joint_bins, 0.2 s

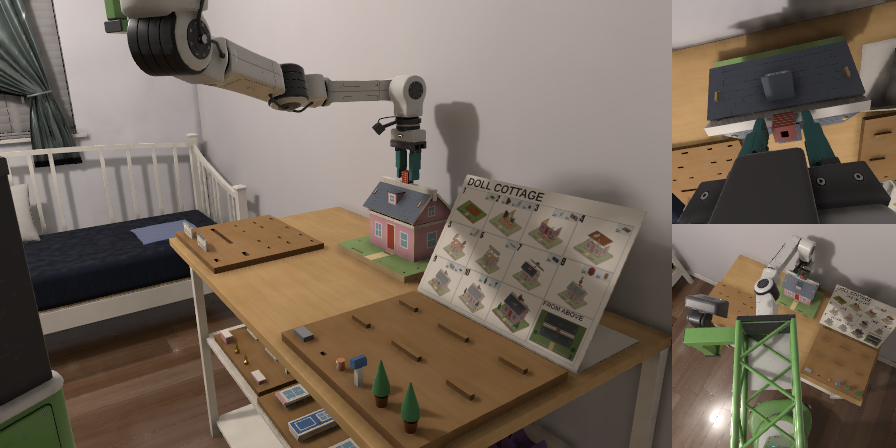R joints -9 74 75 44 -69 -88 -4, 950 -182 1034, 0 0 -100, -48 -88 0, 44. Torso joints 572. Base. Camera -332 -711 1314, 82 49 -29, 50 -86 -3

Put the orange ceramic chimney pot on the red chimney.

125 132 125 136 127 120 124 119 128 128 128 128
